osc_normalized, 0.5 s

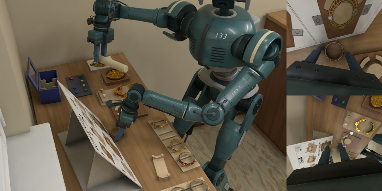R 455 -294 273, 21 4 -98, -97 -14 -21, 29. L 519 -123 20, 28 -26 -92, -69 -72 -1, 78. Base. Camera 1187 724 1007, -56 -58 -60, -72 70 -1

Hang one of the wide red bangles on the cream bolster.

[0.000, 0.000, 0.000, 0.000, 0.000, 0.000, 0.99, -0.002, -0.002, -0.016, 0.012, -0.008, 0.000, 0.08, 0.000, 0.000, 0.000]
